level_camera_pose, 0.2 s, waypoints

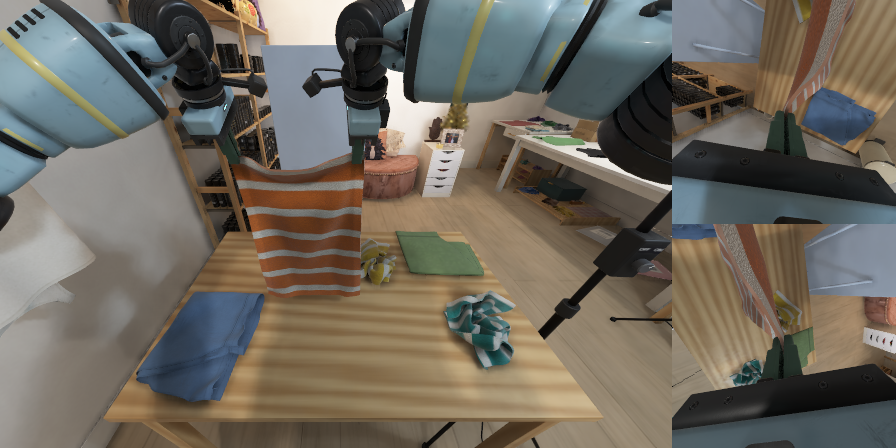R 43 148 466, -1 91 42, -2 -42 91, 3. L -212 147 462, -2 91 42, 0 42 -91, 3. Base. Head -3 34. Camera 919, 0 57 82, 100 0 0
R511537367499591542498458591003 L447537366498591542500542409003 B500500500 E500500

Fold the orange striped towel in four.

R511537367499591543498457590000 L447537366498591542501542409000
